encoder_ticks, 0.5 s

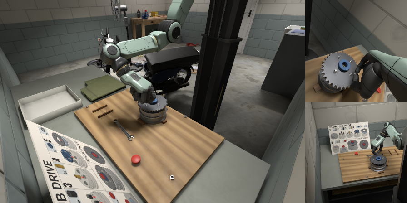R joints -18 27 61 37 -105 -110, 505 260 130, -4 4 -100, -68 73 6, 0, tips 22 43 128, 25 69 130, 8 54 76, -13 52 67. Torso joints 828. Base. Camera 668 815 534, -29 -77 -56, -93 36 -2
1842,2359,2745,2472,857,793,0,22,43,128,25,69,130,8,54,76,-13,52,67,828,0,0,2048

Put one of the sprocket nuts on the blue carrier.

1832,2364,2721,2457,828,733,0,23,53,123,26,60,126,8,53,76,-13,52,68,828,0,0,2048
